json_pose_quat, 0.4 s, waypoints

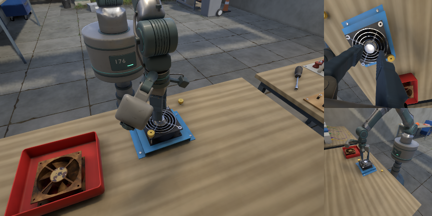R 677 -9 115, 0 0 -100, 79 -61 0, 38. Camera 1027 -149 503, -67 30 -68, 40 92 1
{"arm": {"position": [0.677, -0.009, 0.115], "rotation": [0.001, 0.897, 0.441, 0.000], "gripper": 0.038}}

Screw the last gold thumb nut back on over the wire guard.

{"arm": {"position": [0.629, 0.058, 0.117], "rotation": [0.003, 0.647, 0.762, 0.000]}}
